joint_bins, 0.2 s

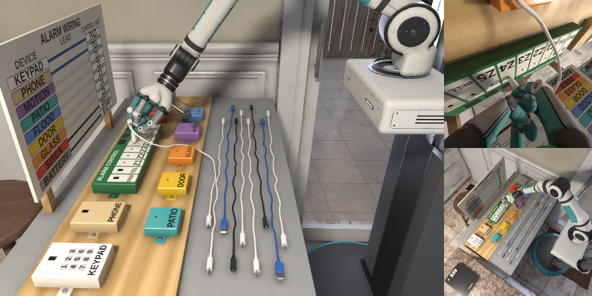R joints 11 50 92 83 35 -111, 761 8 923, 54 48 -69, 65 29 71, 15, tips 0 31 89, 5 0 140, -1 -6 126, -8 5 143, 16 6 106. Torso joints 734. Base. Camera 472 915 1377, 4 -87 -49, -100 -4 -1

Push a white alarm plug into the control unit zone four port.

126 126 128 120 121 138 29 128 128 128 128 128 128 128 128 128 128 128 128 128 128 128 128 128 128 128
